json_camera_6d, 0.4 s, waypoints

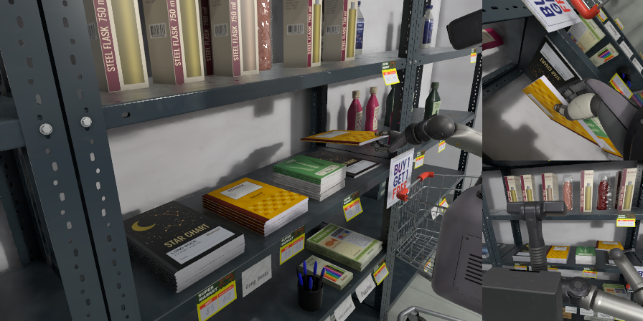R 450 -85 1112, -61 -43 67, -9 87 48, 5, tips 12 39 103, 15 56 104, 3 57 104, -11 56 101. Base. Camera 459, -5 -95 -32
{"arm": {"position": [0.450, -0.085, 1.112], "rotation": [0.789, -0.235, 0.568, -0.087, 0.872, 0.482], "gripper": 0.005, "thumb": [0.012, 0.039, 0.103], "index": [0.015, 0.056, 0.104], "middle": [0.003, 0.057, 0.104], "ring": [-0.011, 0.056, 0.101]}, "base": [0.000, 0.000, 0.000]}

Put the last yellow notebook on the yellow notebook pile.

{"arm": {"position": [0.305, -0.056, 1.046], "rotation": [0.761, -0.240, 0.602, -0.105, 0.871, 0.480], "gripper": 0.000, "thumb": [0.016, 0.066, 0.085], "index": [0.016, 0.036, 0.097], "middle": [0.003, 0.050, 0.102], "ring": [-0.010, 0.053, 0.101]}, "base": [0.000, 0.000, 0.000]}
